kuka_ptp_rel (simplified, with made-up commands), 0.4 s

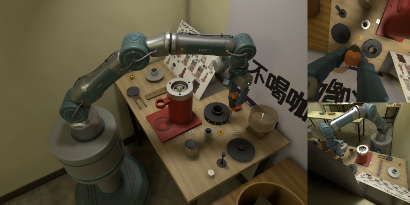R joints 20 44 54 1 82 -28, 679 -237 241, 1 1 -100, -13 99 1, 31. Torso joints 62. Base. Camera 206 -814 980, 15 67 -73, 94 -32 -10

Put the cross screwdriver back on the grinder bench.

PTP_REL {A1 0.48, A2 5.35, A3 -3.14, A4 0.17, A5 -1.94, A6 -17.81}
GRIP(21.2)
